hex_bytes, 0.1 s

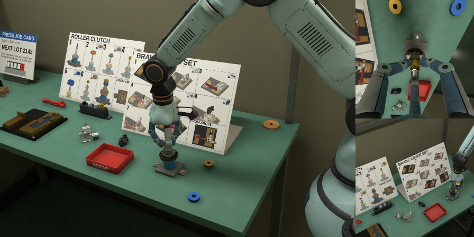R -74 615 903, -1 100 1, -77 0 -63, 21, tips 0 -17 147, 17 10 147, -16 10 147. Base. Camera 714, -3 50 86, 100 7 0

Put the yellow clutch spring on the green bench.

800800800800800800F888007EE7FC7F27F68007EB80D801800800800
